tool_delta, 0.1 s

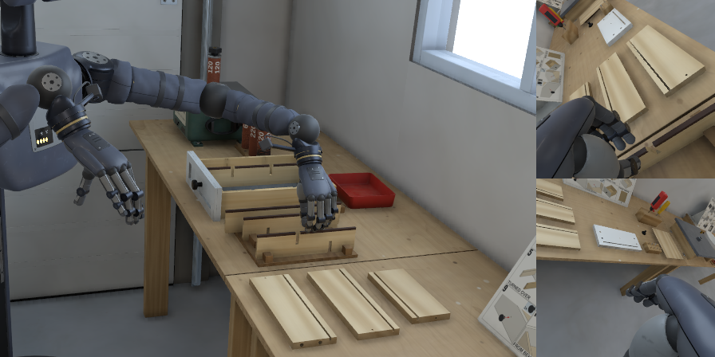R -237 523 1219, 0 100 0, 92 0 -39, 96, tips 15 -12 123, 21 106 124, 4 106 125, -13 107 122, -28 104 102. L 142 711 1626, 0 100 -1, -34 1 94, 15, tips 15 -32 125, 21 -61 126, 4 -61 125, -12 -62 122, -27 -65 109. Camera 799, 2 35 94, 100 -7 0

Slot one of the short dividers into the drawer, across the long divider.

R500500500 L500500515500500500489t500494500i500506500m500505500r500505500l500504500
